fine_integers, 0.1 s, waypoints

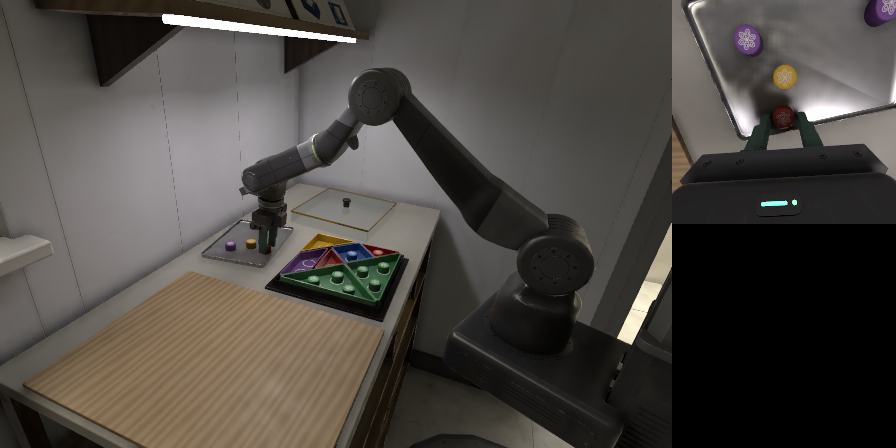R 715 172 27, 9 4 -100, 39 -92 0, 39. Base. Camera -76 727 548, 63 -66 -42, -71 -71 6
71536,17177,2740,-30562,-6139,-1494,3886,0,0,0

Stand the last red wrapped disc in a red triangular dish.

71750,17230,2765,-30634,-6148,-1171,3886,-16,-15,0
